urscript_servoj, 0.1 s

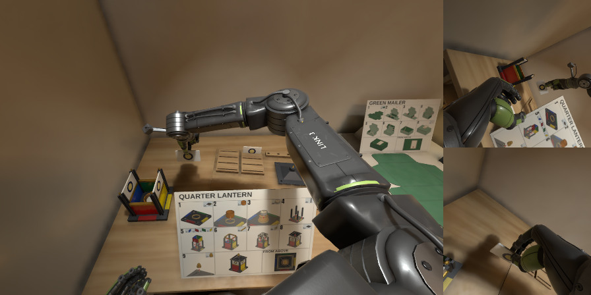R joints 95 24 -108 82 58 -73 94, 614 -140 209, 1 1 -100, 89 -45 0, 0, tips 15 38 124, 24 53 125, 6 53 125, -10 43 56, -22 41 51. L joints -49 11 -4 125 117 -21 -11, 273 99 151, 42 -90 8, -88 -39 26, 26, tips 15 -27 124, 21 -67 125, 4 -67 126, -12 -68 122, -27 -70 109. Torso joints 462. Base. Camera 96 -38 678, 67 -34 -67, -45 -89 0
servoj([1.6585, 0.4180, -1.8906, 1.4263, 1.0182, -1.2772, 1.6426]) # right
rq_move(255) # right
set_thumb([0.015, 0.038, 0.124]) # right
set_index([0.024, 0.053, 0.125]) # right
set_middle([0.006, 0.053, 0.125]) # right
set_ring([-0.010, 0.043, 0.056]) # right
set_little([-0.022, 0.041, 0.051]) # right
servoj([-0.8491, 0.1916, -0.0686, 2.1864, 2.0507, -0.3708, -0.1994]) # left
rq_move(187) # left
set_thumb([0.015, -0.027, 0.124]) # left
set_index([0.021, -0.067, 0.125]) # left
set_middle([0.004, -0.067, 0.126]) # left
set_ring([-0.012, -0.068, 0.122]) # left
set_little([-0.027, -0.070, 0.109]) # left
set_torso([0.462])
set_base([0.000, 0.000, 0.0000])

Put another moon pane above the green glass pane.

servoj([1.6769, 0.2953, -1.8723, 1.3497, 1.0636, -1.3138, 1.6419]) # right
set_thumb([0.016, 0.051, 0.119]) # right
set_index([0.022, 0.046, 0.123]) # right
set_middle([0.005, 0.047, 0.122]) # right
set_ring([-0.011, 0.043, 0.055]) # right
set_little([-0.021, 0.041, 0.051]) # right
servoj([-0.8503, 0.1955, -0.0699, 2.1909, 2.0490, -0.3668, -0.1957]) # left
set_index([0.021, -0.067, 0.126]) # left
set_ring([-0.012, -0.067, 0.122]) # left
set_torso([0.461])
set_base([0.000, 0.000, -0.0001])
